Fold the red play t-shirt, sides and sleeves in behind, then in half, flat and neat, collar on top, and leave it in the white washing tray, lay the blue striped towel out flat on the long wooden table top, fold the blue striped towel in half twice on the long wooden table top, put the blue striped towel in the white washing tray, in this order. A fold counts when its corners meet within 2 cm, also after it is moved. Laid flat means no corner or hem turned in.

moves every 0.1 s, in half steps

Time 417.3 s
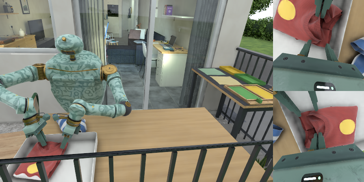C527 R392659411531594488505485401003e313600454 L412664415460590482489515598048e488639468

L493502498495500504500
L490502497495500504500
L493500498495500504492
L495500496
L498500497498498501493
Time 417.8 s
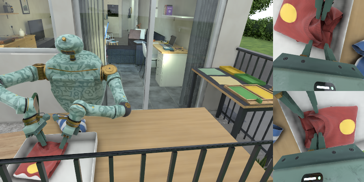C527 R392659411531594488505485401003e313600454 L410665414458588479489518598040e487641468

hold
L499500498500500500494
L500500497
L500498497500500500490
L500498497500500500490
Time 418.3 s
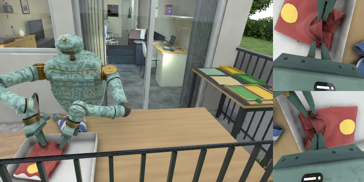C527 R392659411531594488505485401003e313600454 L410665413458588478488518598017e486641468

L499500498500500500496
L499500498
L500500497500500500494
L499498496500500500494
L499498496498500501495
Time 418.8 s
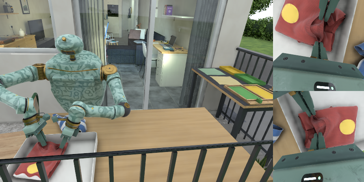C527 R392659411531594488505485401003e313600454 L410665412458588479488518598004e486641468

L499500496
L500500497500500500500
L500498497
hold
hold
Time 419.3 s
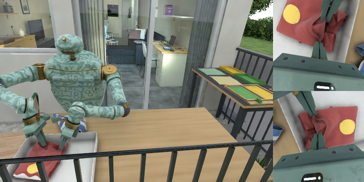C527 R392659411531594488505485401003e313600454 L410665411457588478488518598002e485641468

hold
R500498503500500500510 L500492503
R500498503500500500517 L501486504502500499500
L502480503504500499500
R498498504500500500510 L502478503
